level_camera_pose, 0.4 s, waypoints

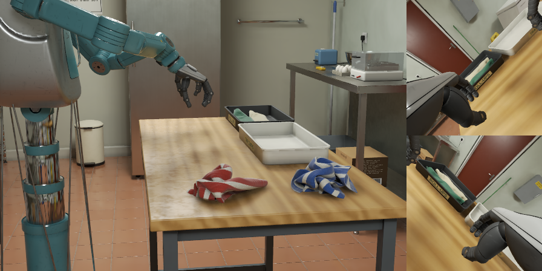R -25 305 1952, 6 100 1, 98 -6 19, 36, tips 15 21 124, 21 72 125, 4 72 125. L -58 305 2211, 6 100 1, -100 6 -5, 36, tips 15 -22 124, 21 -72 126, 4 -73 126. Base. Camera 437, 0 21 98, 100 1 0
R494576738506600501598494519036t500500500i500500500m500500500 L486576803506600501400506495036t500500500i500500500m500500500 B500500500

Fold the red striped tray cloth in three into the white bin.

R494576737506600501598494519036 L485576802506600501400507495036t500501500 B497443500
